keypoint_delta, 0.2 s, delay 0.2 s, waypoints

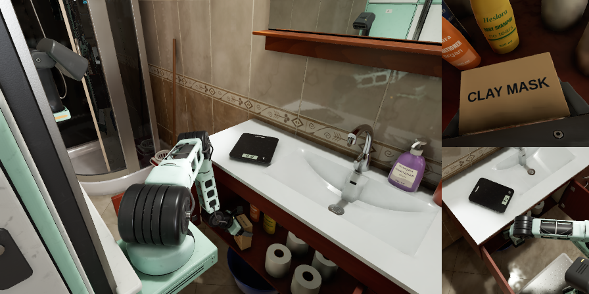R 106 923 824, 67 67 31, 42 0 -91, 79. Camera 1426, 0 51 86, 100 1 0

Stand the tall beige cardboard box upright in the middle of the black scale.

R498485499501500496498500504
